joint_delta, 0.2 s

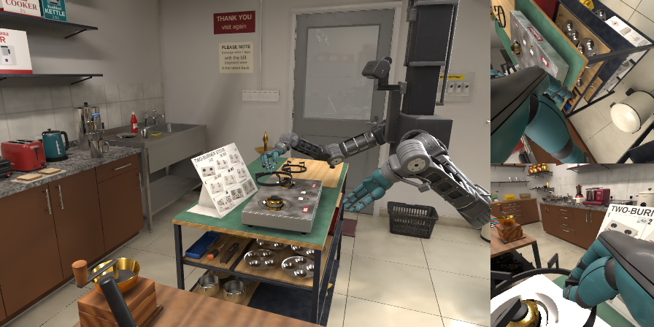R joints 58 6 -46 75 55 -52 34, 655 132 1063, -5 66 -75, 92 33 23, 0, tips 15 41 124, 18 49 125, 6 46 62, -10 43 55. L joints 143 122 -105 103 -80 95 57, 346 642 1105, 71 29 -64, -3 92 38, 96, tips 15 12 123, 21 -106 124, 4 -106 125, -13 -107 122. Torso joints 337. Base. Camera 521 1617 1496, 16 -95 -26, -99 -16 0

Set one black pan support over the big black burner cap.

R531434499376580524384500t508522490i502484492m500500501r500500500 L500501499500500499499500 B500500500
